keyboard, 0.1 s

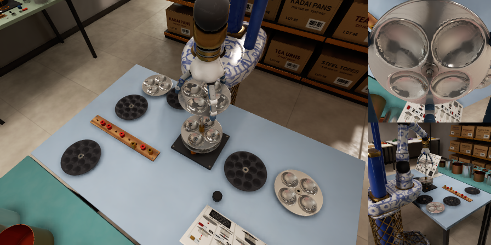R 50 441 412, 0 100 0, 96 0 -30, 142, tips 0 -85 143, 75 43 143, -73 42 143. Base. Camera 1515, -2 82 58, 100 3 0

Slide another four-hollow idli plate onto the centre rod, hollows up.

> f10 l2 x2
